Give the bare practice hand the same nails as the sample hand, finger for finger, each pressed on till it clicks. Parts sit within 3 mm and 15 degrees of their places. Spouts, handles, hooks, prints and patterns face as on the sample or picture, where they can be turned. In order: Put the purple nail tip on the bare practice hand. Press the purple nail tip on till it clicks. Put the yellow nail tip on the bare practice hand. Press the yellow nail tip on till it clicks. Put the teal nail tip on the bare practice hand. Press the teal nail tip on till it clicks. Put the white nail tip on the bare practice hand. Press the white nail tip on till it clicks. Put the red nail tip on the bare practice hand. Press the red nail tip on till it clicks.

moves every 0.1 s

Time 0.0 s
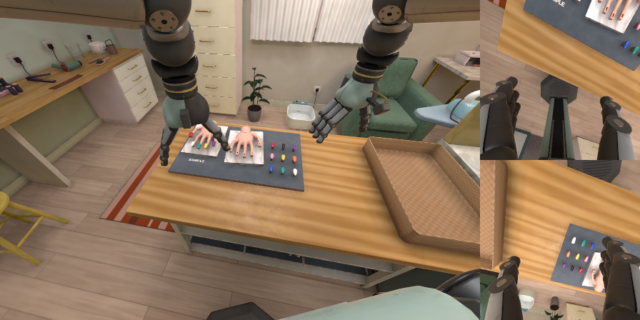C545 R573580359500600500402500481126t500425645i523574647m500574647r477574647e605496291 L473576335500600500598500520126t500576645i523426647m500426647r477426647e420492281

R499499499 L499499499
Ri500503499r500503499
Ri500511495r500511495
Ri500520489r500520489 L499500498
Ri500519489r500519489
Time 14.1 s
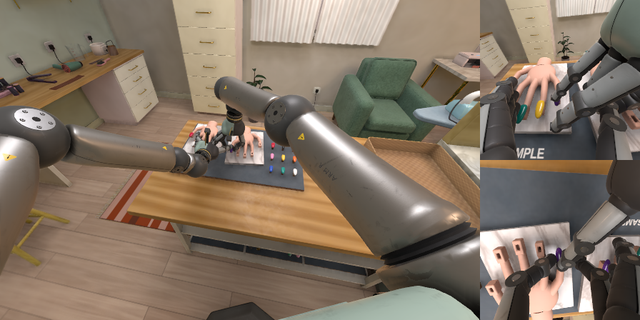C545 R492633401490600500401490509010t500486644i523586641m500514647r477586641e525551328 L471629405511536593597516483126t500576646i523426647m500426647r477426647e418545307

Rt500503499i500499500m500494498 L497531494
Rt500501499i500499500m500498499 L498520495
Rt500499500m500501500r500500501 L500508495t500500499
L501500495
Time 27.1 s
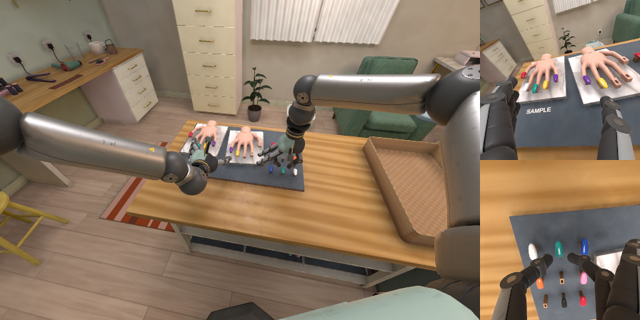C545 R544633374495600501402495518022t500479644i523600631m500520646r477601631e596536322 L472621381505540591594530482126t500576645i523426647m500426647r477426647e410536301

R499512499i500502498m500499500r500502498
R499510499t500504500m500496500
R499508498
R499504499m500496500r500502498
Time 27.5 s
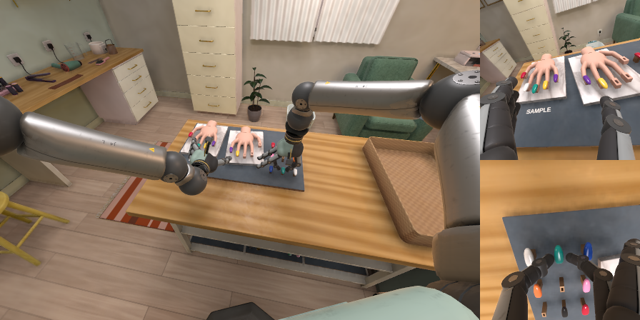C545 R544637374495600501402495518016t500482644i523599632m500516646r477600631e595539323 L472621381505540591594530482126t500576645i523426647m500426647r477426647e410536301

Ri500503497m500499500
Rt500502499i500502498m500495498r500501499
Rt500505499i500499501m500491497r500498502
Rt500505498i500496503r500495504
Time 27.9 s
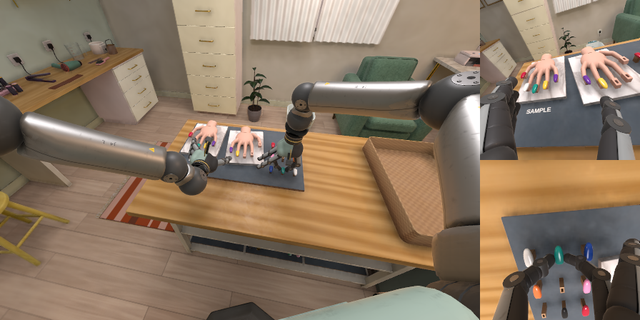C545 R544637374495600501402495518011t500484644i523598633m500512645r477598633e595539323 L472621381505540591594530482126t500576645i523426647m500426647r477426647e410536301

Ri500494505r500493505
R500499498t500505498i500494505r500493505
R500497498i500493505r500493505
R500493498i500496503m500493498r500493504
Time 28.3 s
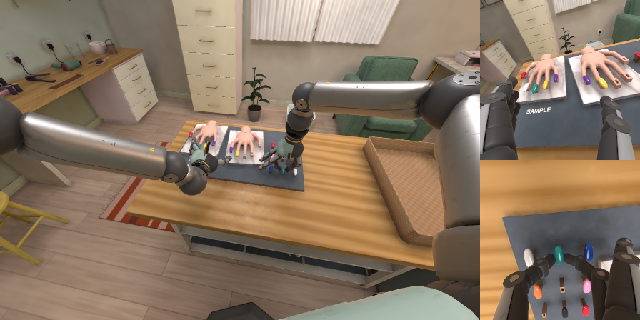C545 R544637374495600501402495518011t500484644i523589640m500512645r477590639e596539323 L472621381505540591594530482126t500576645i523426647m500426647r477426647e410536301

R499486499r500494504
R497481500
R488477504t500505499r500496502
R478477509500498499500r500498501
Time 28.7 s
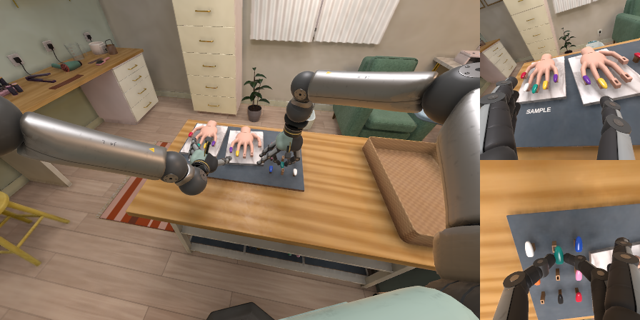C545 R541629376495600501402495518010t500484644i523589640m500512646r477584643e594536323 L471621381505540591594530482126t500576645i523426647m500426647r477426647e410536301

R464482515500497499500
R454490519500496500500t500506498i500499500m500492497r500498501e450495516
R450496521500495500500e441499516 L504499500
R450498521500495500500e438504513 L509499500
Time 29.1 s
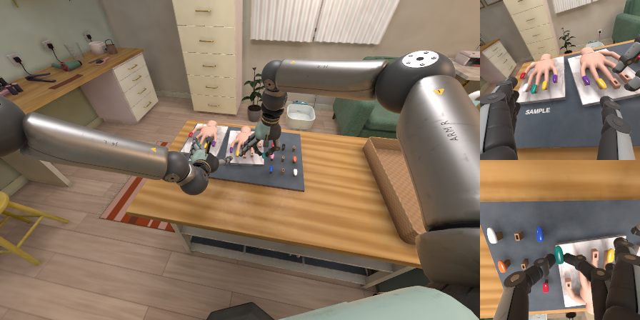C545 R522625384496600500401496511010t500484644i523588640m500512646r477582644e575533329 L473622381505540591594530481126t500576645i523426647m500426647r477426647e411536302

R454503519500496500500i500496502e440508508 L515499500
R461506517501497500500i500494503r500499500e444513505 L518498500
R473507512 L516498500
R485507505i500495503r500498501 L512498500
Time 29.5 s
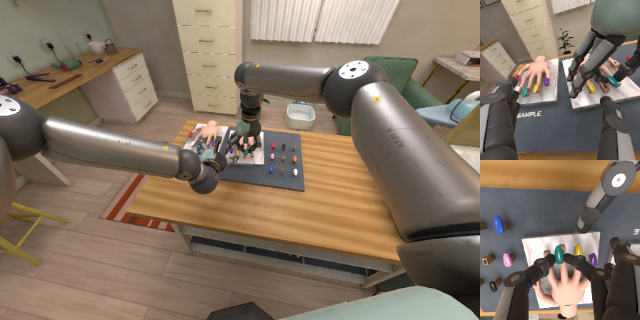C545 R507628391496600500400496508010t500484644i523582643m500512646r477581644e553537331 L480621381505540591594530481126t500576645i523426647m500426647r477426647e415539303

R494503501i500495502r500497501 L507499499
R499500499
hold
hold
hold
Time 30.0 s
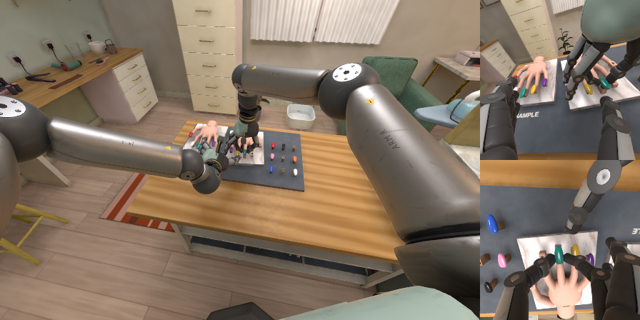C545 R506629392496600500400496508010t500484644i523578645m500512646r477578645e550538331 L481621382505540591594530482126t500576645i523426647m500426647r477426647e415540304

hold
hold
R501499498
hold
R501499498
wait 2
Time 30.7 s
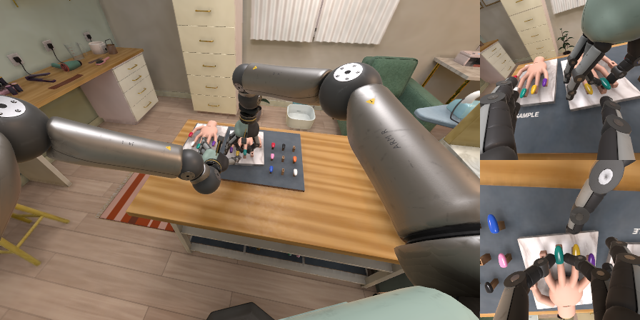C545 R506629392496600500400496508010t500484644i523578645m500512646r477578645e551538331 L481621382505540591594530482126t500576645i523426647m500426647r477426647e415540304

R500501498500500499500 L505499509
R499503498500500498500 L511499519
R499504498 L513500524
R501504498500500499500 L512502523
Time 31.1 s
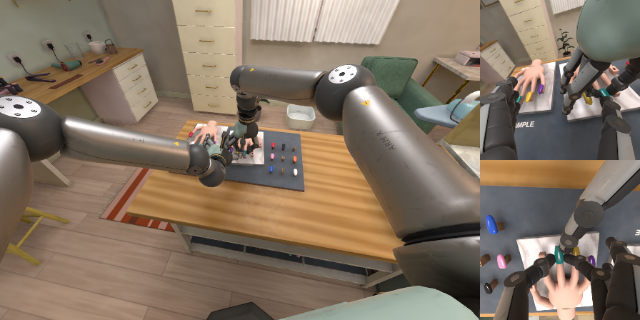C545 R506630391497600500400497508010t500484644i523578645m500512646r477578645e549539331 L484621389505540591594530482126t500576645i523426647m500426647r477426647e420541306

R501502498 L508502516
R500501498 L504502509
R500500498 L501504504
R500501498 L500507500
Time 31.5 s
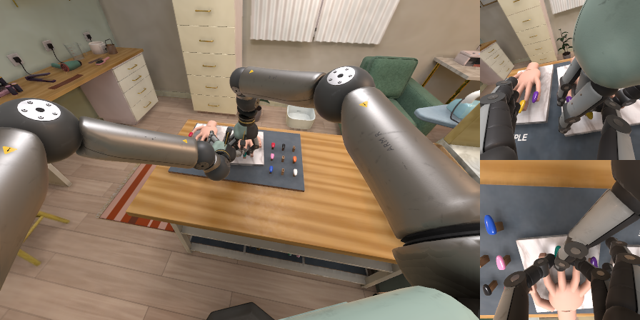C545 R506631391498600500400498508010t500484644i523578645m500512646r477578645e549540331 L487623394505540591594530482126t500576645i523426647m500426647r477426647e424543307

L499509498
R500501498 L498511498500501500500
R500501498 L498514497
L497517496
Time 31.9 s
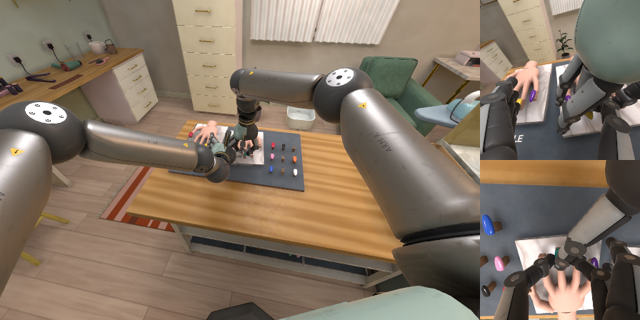C545 R506632392498600501400498508010t500485644i523578645m500513646r477578645e548541331 L487625395507539592594527482126t500574646i523426647m500426647r477426647e424544307

R500501498 L496521495t500502499
L496524496
R500502498 L496528496t500504498
L495531496
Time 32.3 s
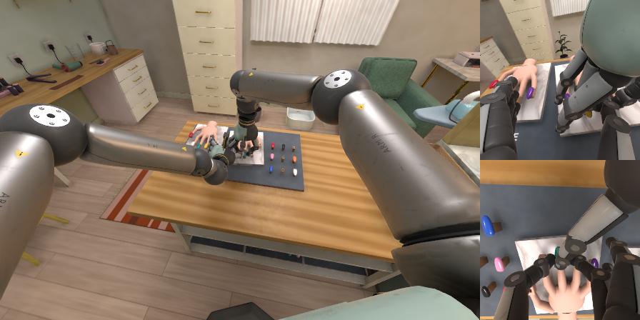C545 R506633392498600501400498508010t500485644i523578645m500513646r477578645e548542333 L487627396509537592596522482126t500574645i523426647m500426647r477426647e424546308

R500500500 L495530496t500504498
L496531496
L497531496
R501501501 L501501501500500501500
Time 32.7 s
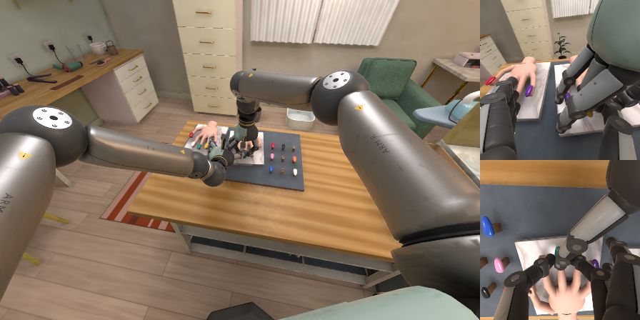C545 R506633393498600501400498508010t500485644i523578645m500512646r477578645e548542333 L486628396511536593597517482126t500576644i523426647m500426647r477426647e424546309

L501500501
Lt500503499
R501500499 Lt500500501
hold
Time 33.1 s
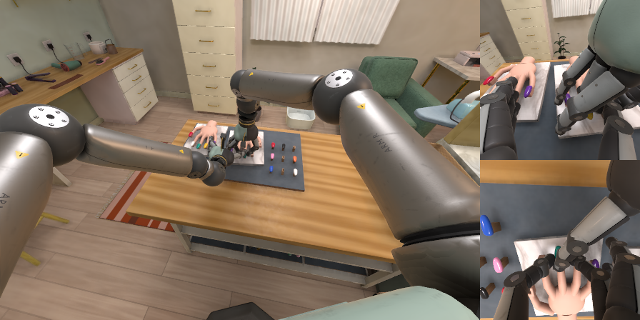C545 R506633392498600500400498508010t500484644i523578645m500512646r477578645e548541331 L486628395511536593597516482126t500576645i523426647m500426647r477426647e424545307

Rt500505498m500494498
Rt500502500m500498500 L500498498499500505500
Rt500499500m500501500 L500496497499500508500
R501500499 L500495497498501509500t500501499
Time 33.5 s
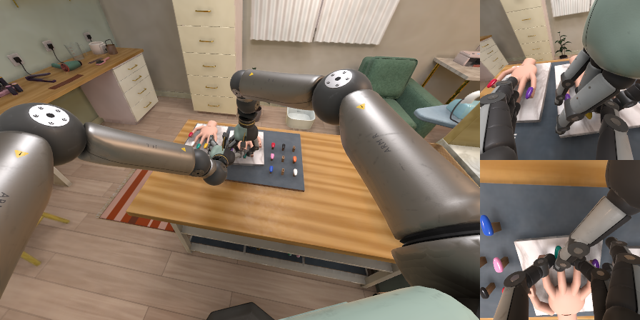C545 R506633392498600500400498508011t500484645i523578645m500513646r477578645e548541331 L487627395509537592596522482126t500576646i523426647m500426647r477426647e424545307

R501499499t500499500m500501500 L500494496498501509500
R501498499t500498500m500501500 L499492495499500508500
R501496499m500501500 L498490492499500506500t500501499
R502491498t500496500m500503500 L492490483
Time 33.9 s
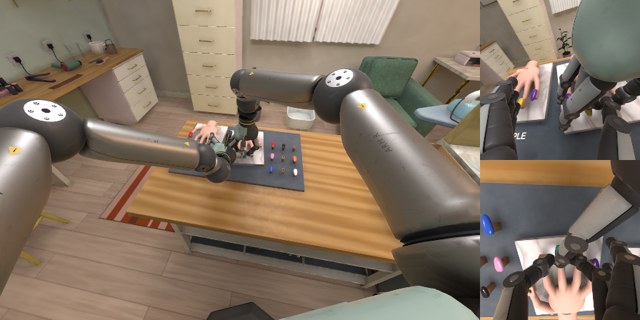C545 R506632392498600500400498508014t500483644i523578645m500514646r477578645e548541331 L486624393505540591593531481126t500576645i523426647m500426647r477426647e425543307

R504486497 L484491474
R513485492t500498500i500508496m500503500r500508496 L475494473
R525486488501501501500i500514492r500516491 L470497478
R538491484500503502500i500514492m500502500r500517490 L474498485t500499500
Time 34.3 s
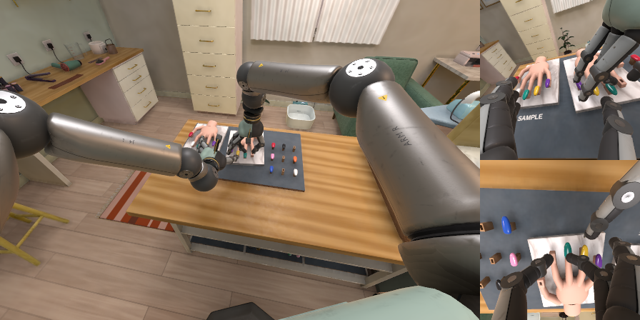C545 R512627389498600501400498508019t500480644i523585641m500517646r477585641e559536331 L477622383505540591593532481126t500576644i523426647m500426647r477426647e416537303

R547496481500504503500i500512492r500515490 L484498491
R551499480500504503500i500510493m500501501r500510493e560497489 L492499496
R552499479500503503500i500508494r500507495e557497485
R549500479500503503500t500499500i500506496
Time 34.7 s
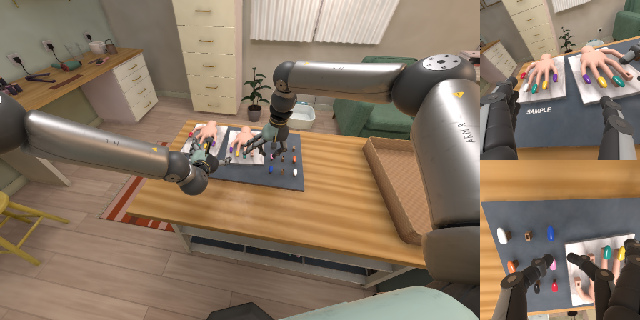C545 R533626381493600502401493513021t500480644i523598632m500519647r477601631e585534326 L472622381505540591593532481126t500575644i523426647m500426647r477426647e412535302

R549501479500504502500i500504497
R544505481500503502500r500502498 L499499499
R538509484
R526510489500501500500
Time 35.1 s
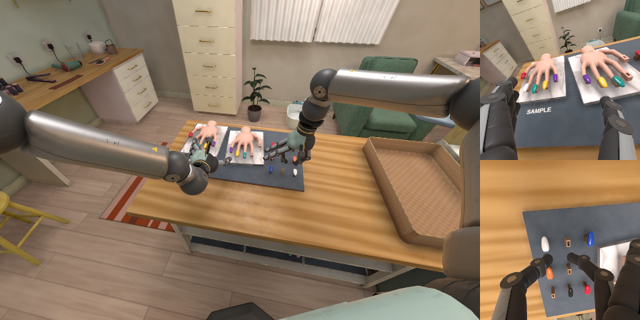C545 R552628374490599502402490517022t500479645i523602630m500519647r477601631e605537317 L472622381505540591593532481126t500575644i523426647m500426647r477426647e411535302

R514508493
R505505496
hold
hold
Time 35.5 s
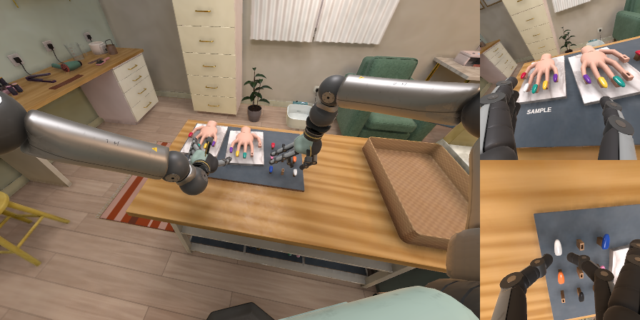C545 R556631372490599502402490518022t500479645i523602630m500519647r477601631e608538315 L472622381505541591593532481126t500575644i523426647m500426647r477426647e412535302

hold
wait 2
R499498500
R498498500
hold
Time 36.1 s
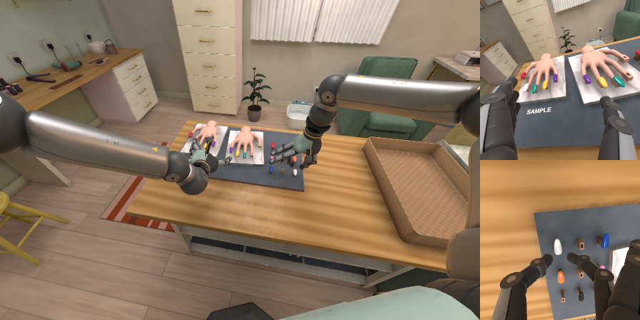C545 R556631372490599502402490518022t500479645i523602630m500519647r477601631e608538315 L472622381505541591593532481126t500575644i523426647m500426647r477426647e412535302

hold
hold
R500503498
R500507497500499500500
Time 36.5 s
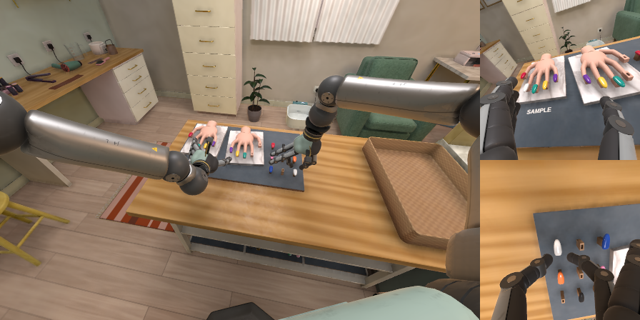C545 R556632372490600502402490518022t500479645i523602630m500519647r477601631e608539315 L472622381505541591593532481126t500575644i523426647m500426647r477426647e412535302

R499511497
R499512498t500501501m500498500r500502498
R499510499t500504501m500494500e498502502
R500506499t500504500
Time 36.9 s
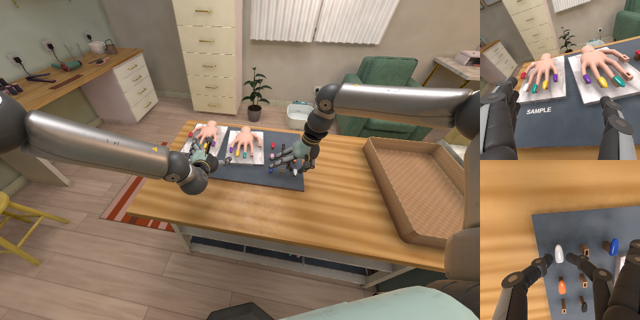C545 R556637372490599502402490517017t500481645i523602630m500516647r477600631e608540316 L472622381505541591593532481126t500575644i523426647m500426647r477426647e412535302

R499503499t500505500
R499502498t500504499i500499501m500494498r500502498
Rt500507498i500496503m500490496r500499501
Ri500494505r500495504
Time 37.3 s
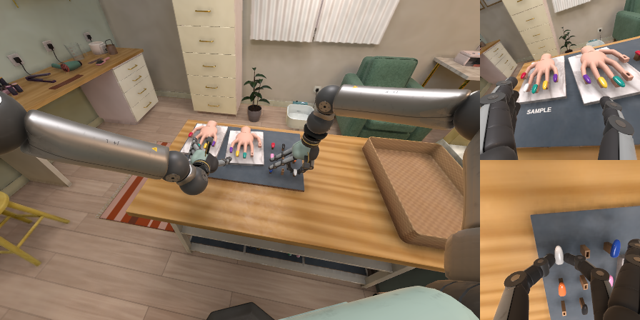C545 R556638372490599502402490517010t500484645i523600632m500512646r477599633e607541316 L472622381505540591593532481126t500575644i523426647m500426647r477426647e412535302

Ri500494505r500493505
Ri500494505r500494505
Ri500494505m500492497r500494504
R500496499i500494504r500494504
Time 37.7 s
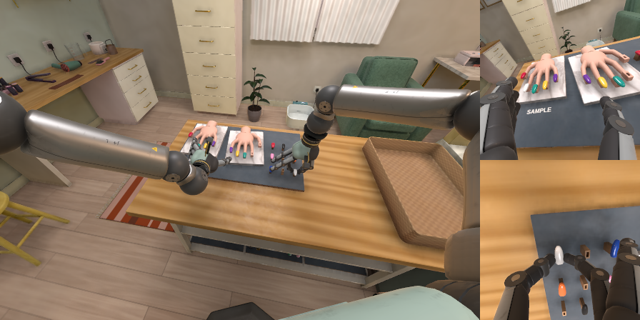C545 R556638372490599502402490517010t500484645i523593637m500512646r477591639e607541316 L472622381505541591593532481126t500575644i523426647m500426647r477426647e412535302

R500493499i500497502m500493497r500496502
R499487499m500493498r500497502
R497483500i500503498r500497502
R490479503r500497502
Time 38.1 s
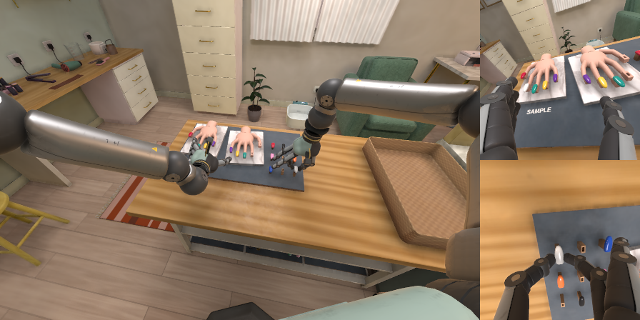C545 R556632372490599502402490517010t500484645i523588640m500512647r477587641e608539315 L472622381505540591593532481126t500575644i523426647m500426647r477426647e412535302

R482477508500499500500t500505498r500499500
R471481514500497500500t500504499i500503497m500494498
R462488518500497500500i500504497m500495498
R456495521500497500500t500503499r500502499e454495522
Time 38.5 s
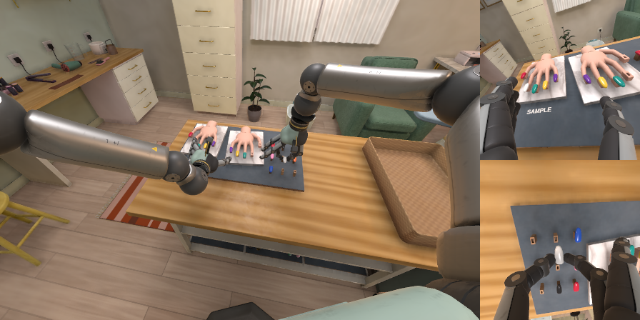C545 R542626379490599501402489514010t500484645i523589640m500512647r477586641e597536321 L472622381505541591593532481126t500575644i523426647m500426647r477426647e412535302

R454498522500496500500i500506496m500496499r500503498 L501499499
R454499522501496500500t500503499i500506496r500504498 L507498500
R455500521501497500500i500505496r500504497 L516498501
R459503519500497500500t500502499i500504497m500497499r500504497 L528497503e514516508
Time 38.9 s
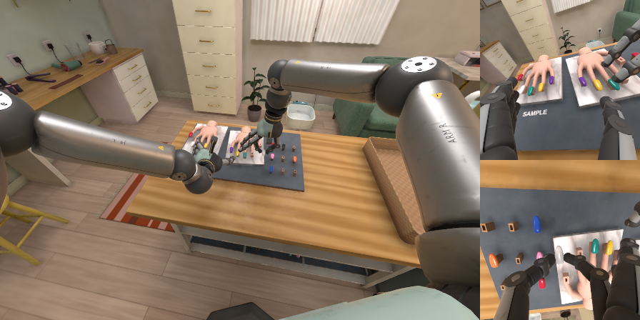C545 R523626389490599501401490509011t500484645i523595636m500513647r477590638e576536329 L477622382505540591593532481126t500575644i523426647m500426647r477426647e414536303

R466506516r500504497 L536497504
R477507511501499500500m500498499r500504497 L532497504500500499500
R488505505t500502499i500502498r500504498 L522498502
R495502501m500497498 L511498500
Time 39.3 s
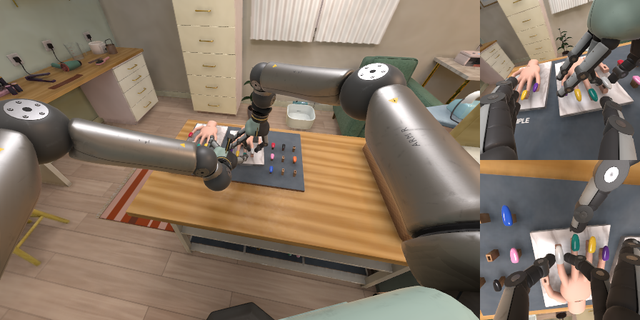C545 R514629394490599501401490507011t500484645i523597634m500513647r477596635e561539331 L489621384505541591593531481126t500575644i523426647m500426647r477426647e421543306

Rt500503499i500501499m500495498r500499500
R500499498t500504498i500501499m500493497r500499500
Rt500506498i500499501m500491497r500497502 L499499499
Ri500497502m500491497r500493504
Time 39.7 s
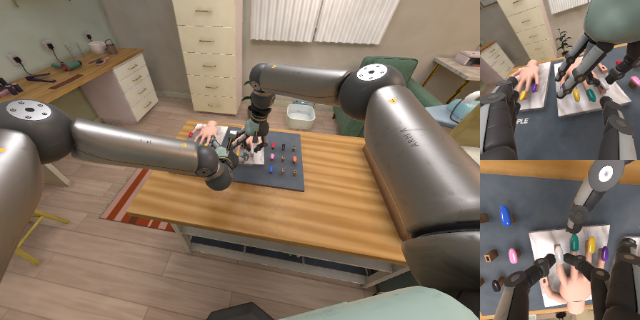C545 R514629394490599501401490507010t500484645i523594637m500512646r477594636e561539331 L489621384505541591593531481126t500575644i523426647m500426647r477426647e422543306

Rt500506498i500497502m500491497r500493504
Ri500497502r500493504
R501499498i500495503r500494503
hold
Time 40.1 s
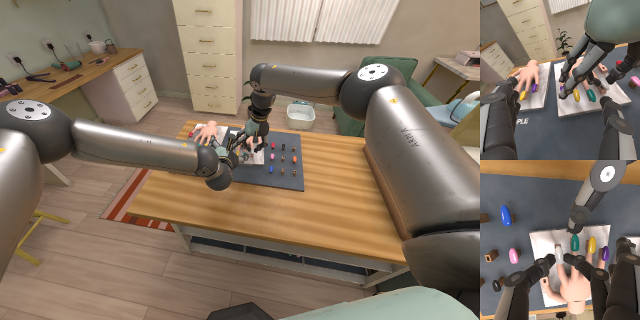C545 R514629394490599501401490507010t500485645i523589640m500512646r477585641e561539331 L489621384505541591593531481126t500575644i523426647m500426647r477426647e421543306

Ri500496503m500492497r500495503
Ri500496502
Ri500498501r500497502
R499500498i500501499 L502499504
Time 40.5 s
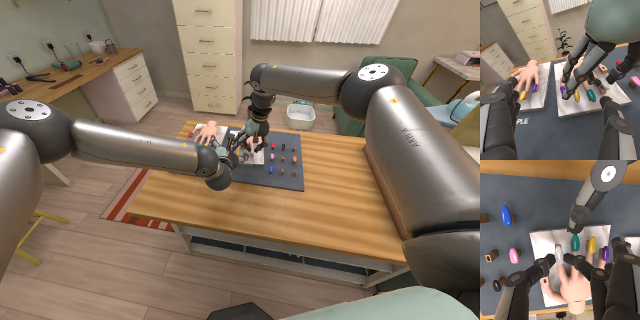C545 R514629394490599501401490507010t500485645i523585642m500512646r477581644e561539331 L489621384505541591593531481126t500575644i523426647m500426647r477426647e421543306

R499502497499501499500i500499500 L507499512501499500500
R499503498 L510500519
R500503499i500497502 L511501522
R500503498i500496502 L509502519
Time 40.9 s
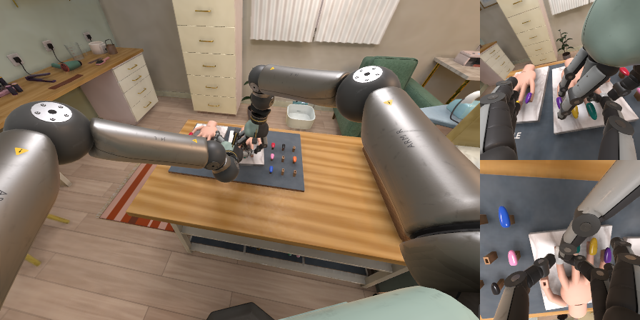C545 R514631393491600500401491508010t500485645i523584643m500512646r477580644e560540331 L493622393504540592593531482126t500575644i523426647m500426647r477426647e427544307

R500502498 L507502513
R500500498i500499500 L503503506
R500500498i500499500 L500506501
R499501498 L498508499
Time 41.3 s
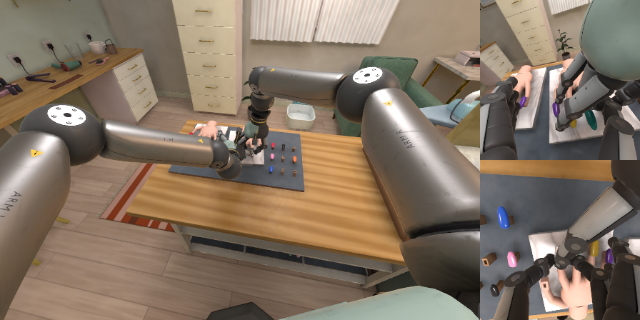C545 R514632393491600500401491508010t500485645i523580644m500512646r477580644e560540332 L495624396504540592593531482126t500575644i523426647m500426647r477426647e431546308

R499501498 L498509498
R499501498 L497512498
L497515497t500501501
R500501498 L496518496
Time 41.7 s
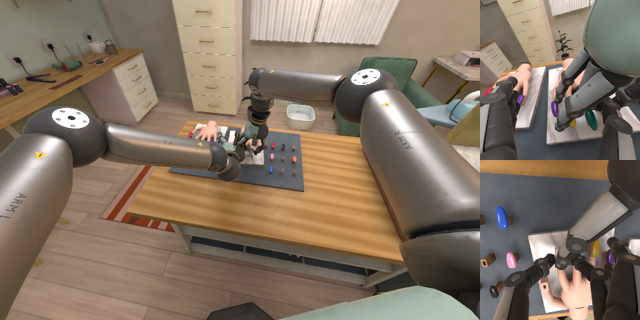C545 R514633394491600501401491508010t500485645i523580644m500512646r477580644e560541332 L494626397506538592595527483126t500574646i523426647m500426647r477426647e431547309

L496522496
Rt500505498i500501499m500493497r500501499 L496525496498501505500t500502499
R500501499i500502499r500502499 L496528496
Ri500503499m500493498r500503499 L496530496t500503498
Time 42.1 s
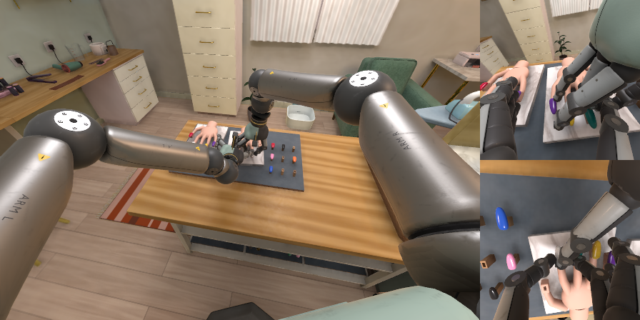C545 R514633394491600501401491508010t500485645i523581643m500512646r477581643e559542333 L494628397508537592596521483126t500575646i523426647m500426647r477426647e430548310

Rt500504499i500503499m500494498r500503499 L496530497
Ri500503499r500503499 L496530497t500502499
R499500500499500500500i500503499r500502499 Lt500502499
Ri500503498m500495498r500503498
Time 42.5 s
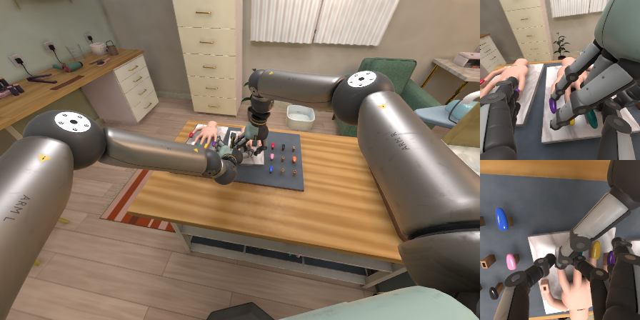C545 R514633395491600500401491508010t500484645i523586642m500512647r477585642e559542334 L494628398510537592597517483126t500576645i523426647m500426647r477426647e430549310

Rt500503499i500504498m500496499r500504497
Ri500505497m500497499r500506497
Rt500501499i500501499m500499499r500502499 L499522496
Rt500501500i500497502m500499500r500496502 L500513496
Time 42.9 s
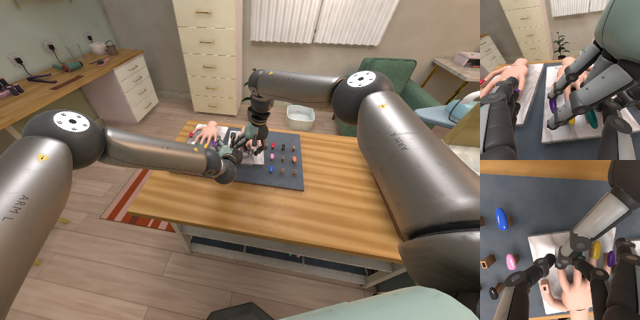C545 R514633395491600500401491508011t500484645i523589640m500513647r477589640e559542333 L494628397510538592597518483126t500576645i523426647m500426647r477426647e430549310

R500499500t500499500m500501500r500496502 L501505497
Rr500497501 L501498497t500501500e507502502
R500497499t500499500m500501500 L501493497
R500496499t500498500m500501500 L500488495
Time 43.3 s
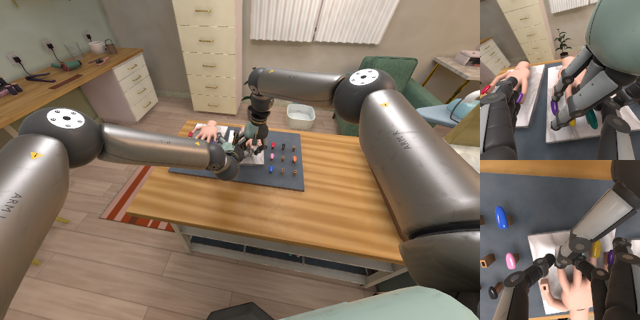C545 R514632393491600500401491508014t500483645i523586642m500514647r477585641e559541332 L494625396506540591595527482126t500576645i523426647m500426647r477426647e429547308

R501492498t500497500m500503500 L494485486
R502487498t500495500i500504497m500506500r500505497 L483487473t500499500
R507485503t500496500i500508494r500511493 L470493468
R517486512501502501500i500510493r500513492 L458496473
